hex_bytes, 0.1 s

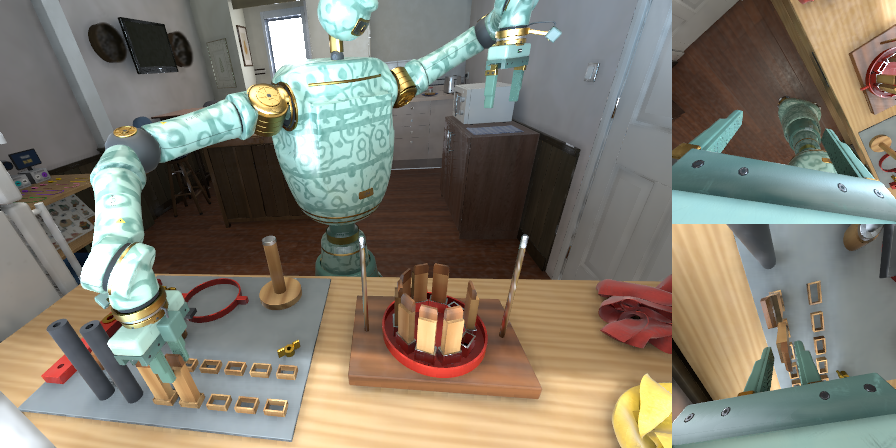R -317 428 342, 1 100 1, 13 -1 99, 30. L 416 116 827, 0 100 0, -81 0 -59, 110. Base. Camera 543, -4 47 88, 100 9 0

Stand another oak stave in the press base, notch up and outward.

8097FD805800800800FFF800800800800800800000800800800
